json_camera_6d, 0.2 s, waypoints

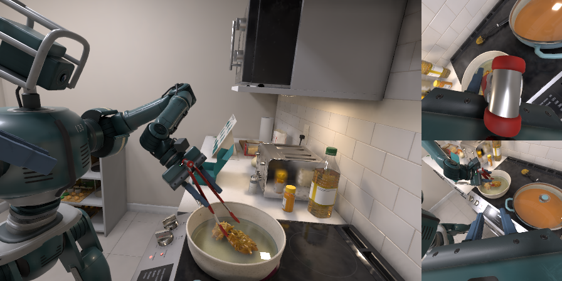R -216 23 272, 51 49 71, 73 20 -66, 36. L 1 138 544, 70 71 -9, -69 65 -33, 36. Base. Camera 470, 6 -97 -24
{"right": {"position": [-0.216, 0.023, 0.272], "rotation": [0.462, -0.849, 0.256, 0.728, 0.198, -0.656], "gripper": 0.036}, "left": {"position": [0.001, 0.138, 0.544], "rotation": [0.175, -0.291, -0.941, -0.688, 0.647, -0.328], "gripper": 0.036}, "base": [0.000, 0.000, 0.000]}

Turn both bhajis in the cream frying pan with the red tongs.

{"right": {"position": [-0.216, 0.023, 0.272], "rotation": [0.462, -0.849, 0.256, 0.728, 0.198, -0.656], "gripper": 0.036}, "left": {"position": [-0.008, 0.158, 0.548], "rotation": [0.098, -0.248, -0.964, -0.690, 0.681, -0.245], "gripper": 0.035}, "base": [0.000, 0.000, 0.000]}
